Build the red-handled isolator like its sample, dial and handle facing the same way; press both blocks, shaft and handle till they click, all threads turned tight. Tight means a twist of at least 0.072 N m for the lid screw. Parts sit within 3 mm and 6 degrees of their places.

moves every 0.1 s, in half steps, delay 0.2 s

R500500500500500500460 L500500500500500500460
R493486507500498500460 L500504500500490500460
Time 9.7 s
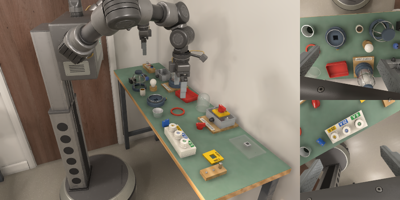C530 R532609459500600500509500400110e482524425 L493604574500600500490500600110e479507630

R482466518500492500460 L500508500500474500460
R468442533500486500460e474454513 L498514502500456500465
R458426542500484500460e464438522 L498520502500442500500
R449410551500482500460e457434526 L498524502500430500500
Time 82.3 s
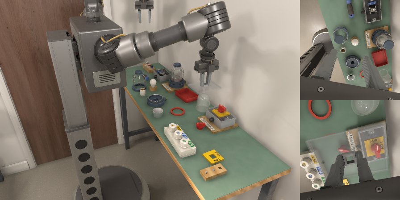C530 R570629513501600500593499537023e558539456 L494574627500600500600500492048e434504646

R498498502
hold
hold
hold
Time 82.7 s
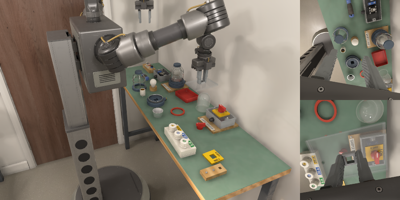C530 R567628516501600501590499544023e557537459 L494574627500600500600500492048e434504646

B500500506
B500500516
B500500529
R498500504 L496500504 B500500540
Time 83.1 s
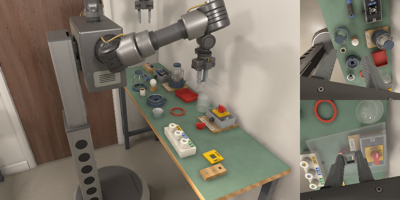C530 R568628518501600501590499544023e557537460 L493574627500600500600500493048e434504646

R497498506498498500500 B500500550
B500500559
B500500567
B500500573
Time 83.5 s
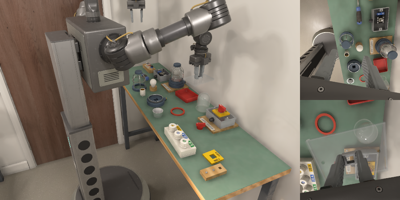C530 R566628535500600500583500556023e563537475 L478574635500600500600500506048e419504646

R498500500 B500500578
L496500500 B500500580
B500500580
R500498500 B500500579
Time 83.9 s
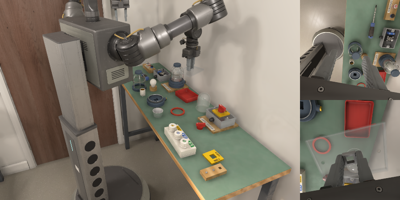C530 R558628565500600500569500573023e568537504 L451574643500600500596500527048e392504641

B500500576
B500500573
B500500565
B500500557
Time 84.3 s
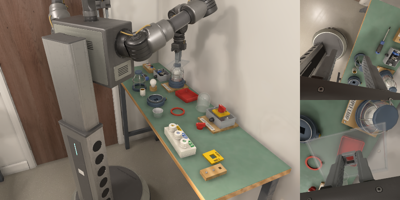C530 R543628594500600500550500586023e566537537 L421575645500600500588500548048e363504630

L502498500 B500500547
L504498498 B500500539
R502500496 B500500527
L504500498 B500500515
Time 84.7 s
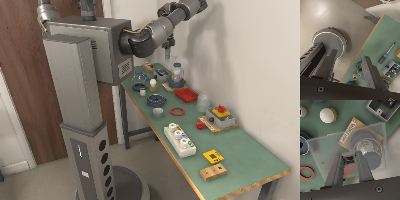C530 R529628611501600500536500593023e560537561 L400574642500600500579500562048e344504617

R504500496
hold
hold
hold
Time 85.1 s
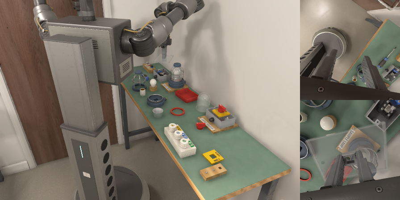C530 R525628615500600500532500595023e558537568 L395575641500600500576500565048e339504612

hold
hold
R482508514500492500500
R465518531500482500500
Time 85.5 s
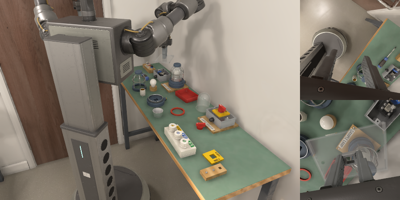C530 R525628615500600500532500595023e558537567 L395574641500600500576500565048e339504612

R449528549500474500500
R443536565500468500500
R452544579500464500500
R469550587500462500500
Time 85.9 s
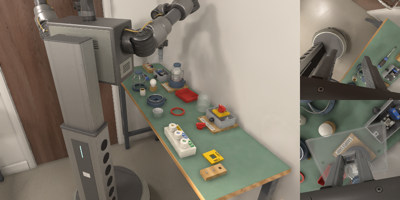C530 R518633622500600500519500598023e553539574 L396574641500600500576500565048e339504612

R496552594502462500500e430536555
R522556595502460500500
R543556587502460500500
R553558574502462500500e456578536
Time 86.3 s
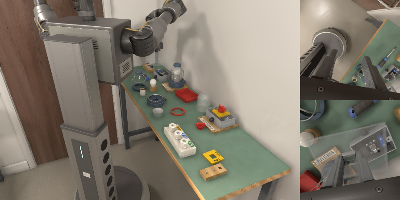C530 R513643640500600499492501600023e538547587 L395575641500600500576500565048e339504612

R545558553502468498500e473578525
R533558530502476498500e478572516
R519544514502486498500e487548509
R508530503500494500500e491532505
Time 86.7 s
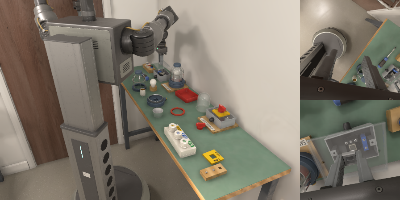C530 R521655653500600500468500595023e528561594 L395574641500600500576500565048e339504612

R502514500e496516504
hold
hold
hold
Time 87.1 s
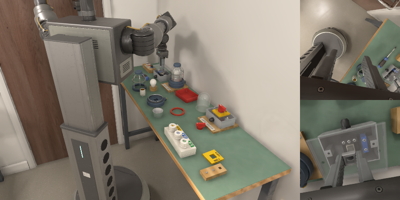C530 R523661654500600500463500593023e525569596 L395575641500600500576500565048e339504612

hold
R500500498
R502504500
R502506500
R502508502502500500500
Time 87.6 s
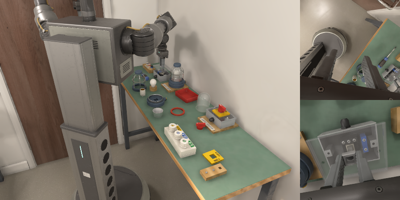C530 R523661654500600500464500593023e525569596 L395574641500600500576500565048e339504612

R500508500
R500510500
R500510498
R500512500
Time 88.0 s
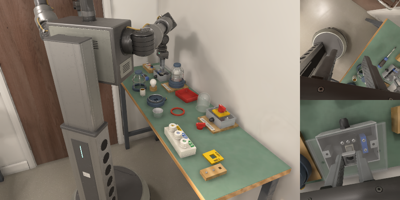C530 R523663655500600501463499593023e526570596 L395574641500600500576500565048e339504612

R500510500
R500512500
R500510500
R500512500
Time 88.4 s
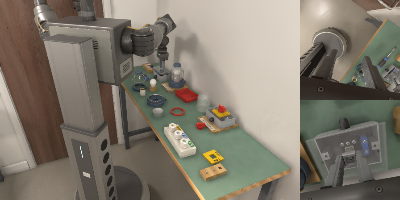C530 R523665655500600501464499593023e525572596 L395575641500600500576500565048e339504612

R500510500
R500512500
R500510500
R500512500
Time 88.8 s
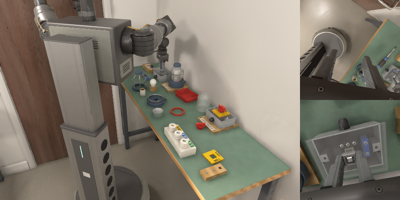C530 R524668655500600501464499593023e525574596 L395574641500600500576500565048e339504612

R500510500
R500512498e496520502
R500512498e496520502
R500512498e496516502
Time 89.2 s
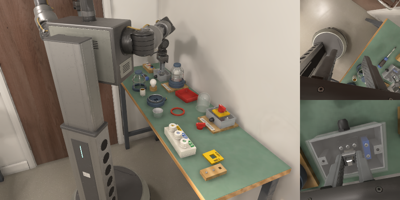C530 R523670655500600501463499593023e524576596 L395574641500600500576500565048e339504612

R500500500e502496500 L500500500
Re504494500
hold
hold
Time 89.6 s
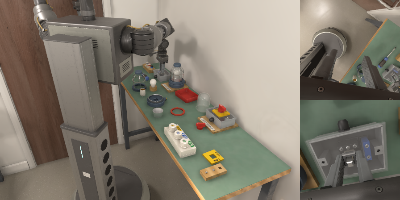C530 R523670655500600501463499593023e523578596 L395574641500600500576500565048e339503613

hold
hold
R498500504
R493500507
R489500511
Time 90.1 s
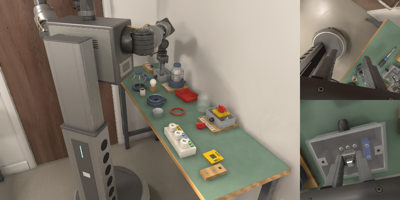C530 R523671655500600501464499593023e523577596 L395574641500600500576500565048e339503612

R487500513
R484500514
R486500515
R489500511
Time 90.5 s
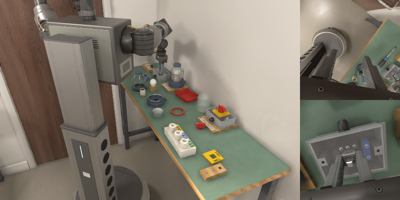C530 R522671657500600500464500593023e519578597 L396574641500600500576500565048e339503612

R493500507
hold
hold
hold
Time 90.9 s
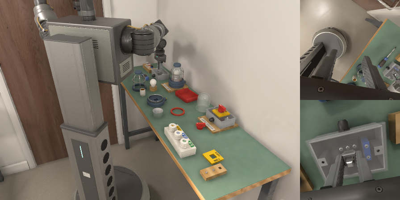C530 R519671659500600500464500593023e514580598 L395574641500600500576500565048e339503612

R502500500500500500510 L500500500500500500473
R502500500500500500509
hold
hold
hold
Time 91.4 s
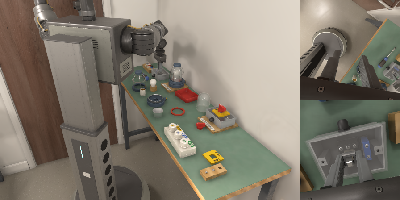C530 R520671659500600500463500593023e514581598 L395574641500600500576500565029e339503612

hold
hold
hold
hold
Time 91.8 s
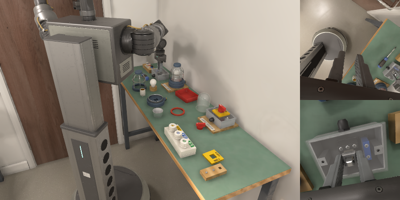C530 R520671659500600500463500593032e514581598 L395574641500600500576500565021e339504612

hold
R500486500 L506506501
R500460500 L514516503500498500500
R503436492498498500500 L521528506
R504418476498496500500 L527536511500498500500
R510408457500492500500 L533542513500496500500
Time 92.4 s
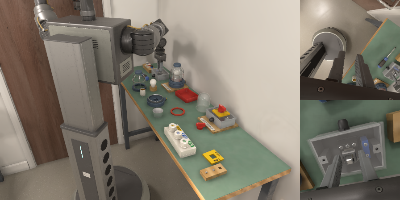C530 R520667659500600501463500593032e515578598 L397576642500600500576500565021e340504614

R516398437500492500500 L539548514
R520396424500490500500 L545556515500496500500
R521396416500490500500e587402435 L549560517500494500500
R521396412498490502500e576400427 L550566519500494498500
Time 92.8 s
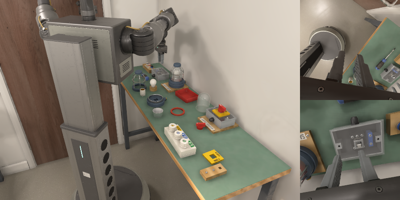C530 R521649651501600500460500591032e531561593 L403585645500600500574500567021e346507620

R521400410498490502500e558396424 L550566521502494498500
R522400406498490502500e553406419 L550566521502494498500
R522402404498490500500e543410414 L550566519500494500500
R524402404498490500500e535414409 L550566519500494500500
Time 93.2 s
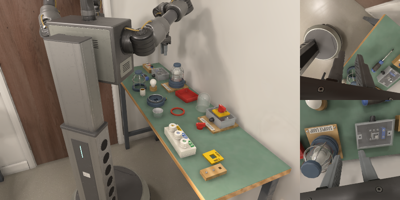C530 R526628634501600501453499588032e547540579 L413598648500600500572500570021e355513629

R524406406496490502500e529422409 L550566519
R524404406496490502500e526428402 L548564519502496498500
R522402406498490502500e515426395 L546564519502494498500
R522402406498490500500e511432393 L544558519500494500500
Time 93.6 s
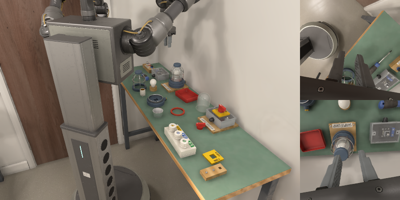C530 R531608615501600501447499585032e556523560 L423611653500600499569501572021e367521636

R522404406498490500500e501436394 L539552516500496500500
R521412414498492500500e492442399 L535544514500496500500
R518426425498494502500e491456413 L529538511
R512438439498494502500 L523530510502498498500
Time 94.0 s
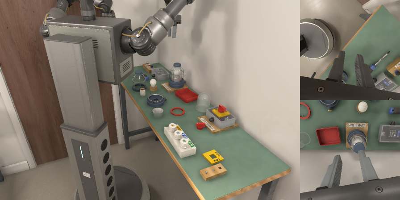C530 R535588597501600501441500581032e559509538 L433624657500600500566501575021e378529641

R511454455 L517524508502498498500
R507472473498496500500 L512516505
R503488488498498500500
hold
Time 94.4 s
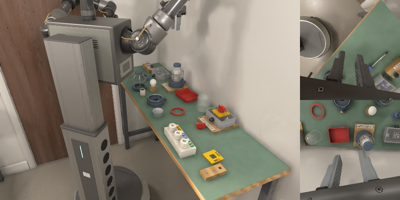C530 R539575584500600501438499578032e558503523 L438630659500600500565500576021e383534643

hold
hold
hold
B500500497
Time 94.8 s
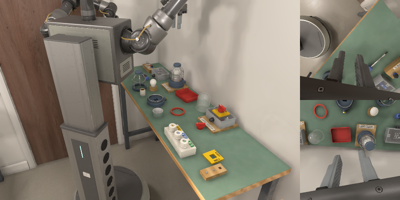C530 R539574582500600500437500578032e558502521 L438631659500600500565500576021e384535643

B500500493
B500500486
B500500480
B500500475
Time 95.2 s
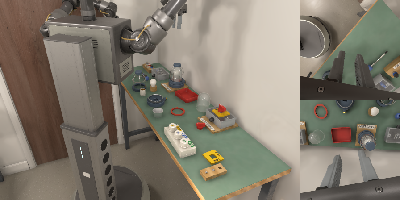C530 R540574581500600500437500578032e558502521 L439631659500600500565500576021e385535643

R502498496 L502500498 B500500471
B500500465
B500500460
B500500455
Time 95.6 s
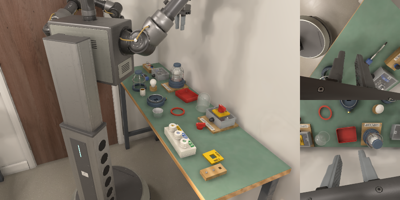C530 R544574573500600500443500582032e558502511 L449631658500600500570500571021e394535646

B500500449
L502498498 B500500445
B500500441
B500500437
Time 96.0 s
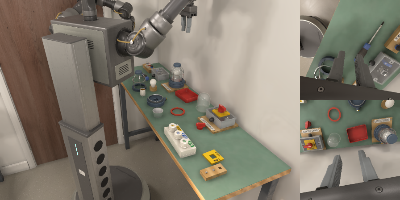C530 R551573558500600500454500589032e556502494 L468631654500600500579500561021e412535649

R498500498 B500500433
L500500500 B500500429
B500500427
R500500498 L500500498 B500500423
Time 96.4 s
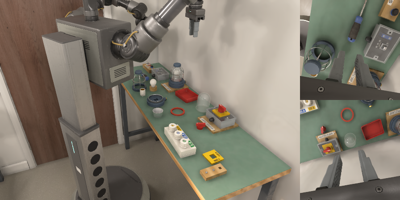C530 R557574534500600500471500596032e550502471 L493631644500600500589500546021e437535649

B500500421
B500500418
B500500417
B500500413
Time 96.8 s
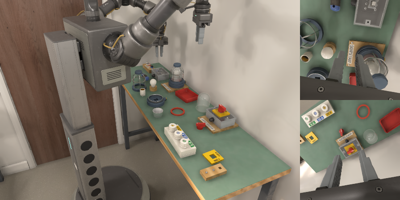C530 R558574505500600500493500600032e537502444 L520631626500600500597500525021e467535644

B500500412
B500500412
B500500411
B500500411
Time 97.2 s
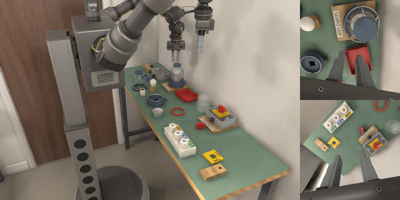C530 R551574473500600500518500598032e517502419 L545631599500600500600500500021e497535630

B500500411
B500500410
B500500412
B500500414
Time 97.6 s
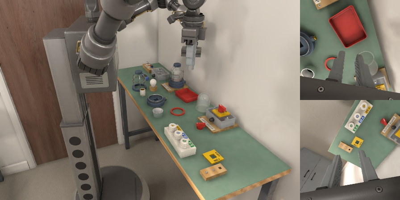C530 R536574442500600500543500590032e489502400 L563631566500600500597500474021e525535608

B500500415
B500500417
B500500420
B500500422
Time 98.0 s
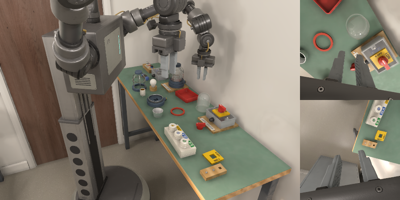C530 R514574417500600500565500576032e457502388 L571631529500600500587500450021e546535580

B500500424
B500500427
B500500431
B500500436
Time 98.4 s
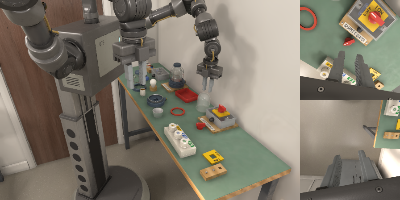C530 R489574399500600500581500559032e427502384 L571631496500600500573500432021e557535551

B500500439
B500500442
B500500447
B500500452
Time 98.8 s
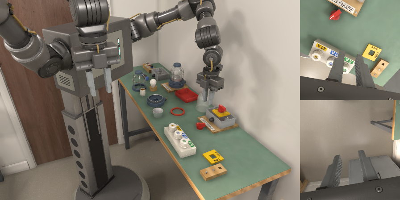C530 R465574390500600500591500542032e402502387 L565631469500600500558500419021e562535525

B500500457
R502500502 L502500502 B500500462
B500500467
B500500473
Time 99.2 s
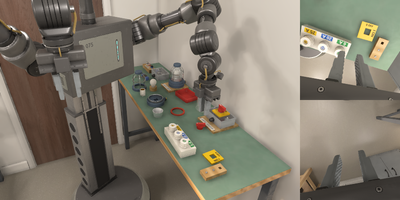C530 R447574385500600500596500529032e384502392 L556631449500600500546500411021e562535505

B500500478
R502498500 L500500502 B500500483
L502500502 B500500489
R502500500 L502500502 B500500495
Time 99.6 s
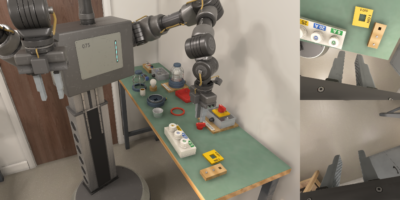C530 R436574384500600500598500521032e374502396 L551631439500600500538500408021e561535494

hold
hold
hold
hold
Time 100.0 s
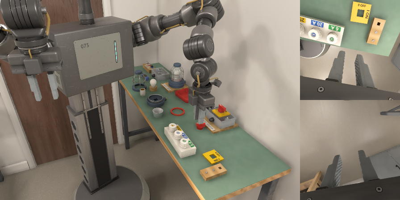C530 R434574384500600500598500519032e372502397 L549631436500600500536500407021e561535492

L504520482500494500500
L512542463500488500500
L518566444502484500500
L523578432500480500500
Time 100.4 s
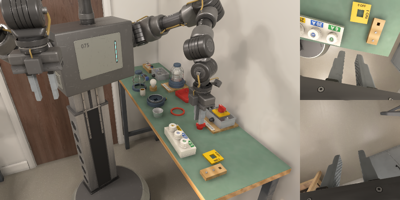C530 R434574384500600500598500519032e372502397 L550632435500600500537500407021e561536491

L524590426500478500500
L523594428500476500500e464598436
L518588442498478498500e465596446
L512574459498484498500e468578461
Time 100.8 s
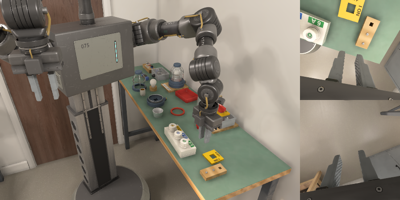C530 R434574384500600500598500519032e372502397 L554648423499600501550501413021e556550478

L506554479498490500500
L503538492
L502520500
L500506500500500498500
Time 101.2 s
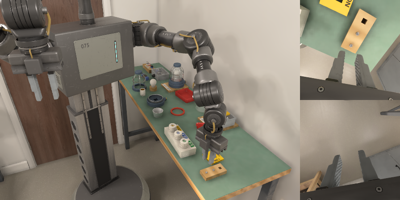C530 R434574384500600500598500519032e372502397 L557663413499600500560501420021e549567469

hold
hold
hold
L500518500
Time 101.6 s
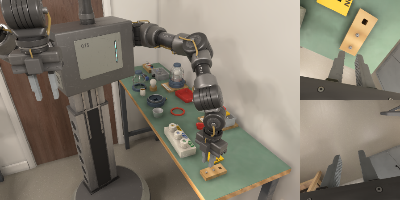C530 R434574384500600500598500519032e372502397 L557666413500600500560500420021e549569469

L500540500
L500552500
L500546498498498500500
L500538498e496538500
